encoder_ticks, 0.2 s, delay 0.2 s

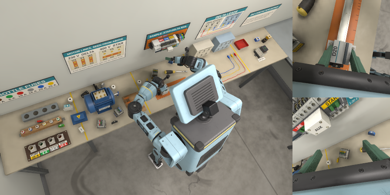R joints 77 39 -39 116 -141 97 69, 576 -233 297, 72 3 -69, -25 -92 -30, 110. L joints 97 9 -93 82 -87 56 -30, 461 -118 96, -7 -50 -86, -99 16 -1, 44. Torso joints 467. Base. Camera 56 609 1560, 25 -33 -91, -57 -81 14
2924,2491,1608,3370,448,3153,2836,110,3146,2147,988,2985,1060,2685,1711,44,467,0,0,2048

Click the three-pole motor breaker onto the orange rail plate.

2923,2491,1608,3370,447,3153,2836,110,3137,2156,988,2980,1064,2685,1696,34,468,0,0,2048
